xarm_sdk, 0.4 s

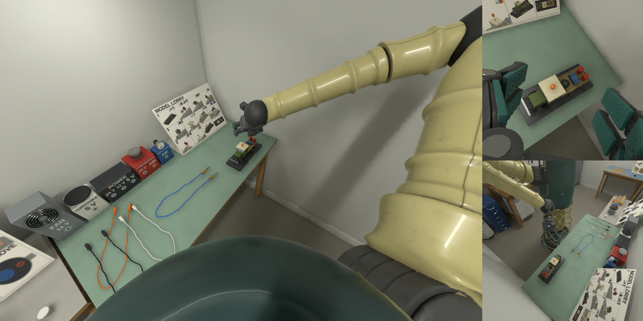R 710 -183 1022, 65 -4 -76, -5 -100 1, 90. Base. Camera 126 -19 1488, 64 -15 -75, -23 -97 0
arm.set_servo_cartesian([709.5, -182.7, 1021.9, 179.4, -40.8, -2.4])
arm.set_gripper_position(681)
base.move(0.0, 0.0, 0.0)

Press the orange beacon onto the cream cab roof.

finish()
